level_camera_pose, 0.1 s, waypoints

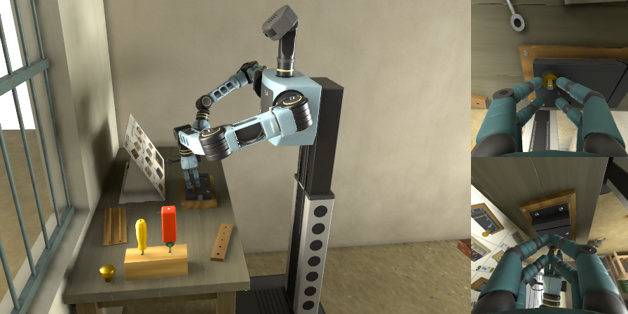R -154 671 1611, -8 82 -57, 99 0 -14, 0, tips 18 -6 131, 19 7 131, -19 5 130, -19 -8 130. L -158 738 1400, 15 99 2, -14 0 99, 19, tips 19 18 131, 19 -18 131, -19 -17 131, -19 18 131. Base. Camera 830, 1 40 92, 100 -2 0
R462668653492582443599500486000t500500500i500500500m500500500r500500500 L460684600515599502486500599019t500500500i500500500m500500500r500500500 B500500500

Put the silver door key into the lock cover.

Rt500502499i500497499m500496499r500503499 L460676600515599502486500599020i500500501 B500500501
